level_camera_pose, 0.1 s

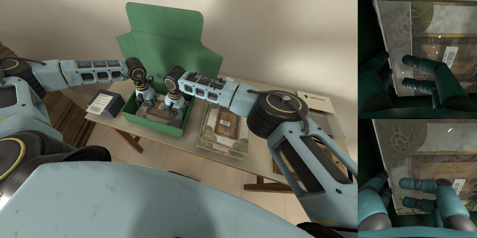R -23 515 340, -5 100 2, -95 -5 31, 24, tips 19 -58 131, 19 -17 103, -19 -17 103, -19 -58 131. L -151 516 382, 5 100 -2, 95 -6 -31, 26, tips 19 -16 115, 19 -58 131, -19 -58 131, -19 -17 103. Base. Camera 541, 0 87 50, 100 0 0
R494629335495600502405495531024t500500500i500500500m500500500r500500500 L462629346505600498595494469026t500500500i500500500m500500500r500500500 B500500500

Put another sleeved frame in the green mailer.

R495629335495600502405495531024 L463629346505600498595494469025
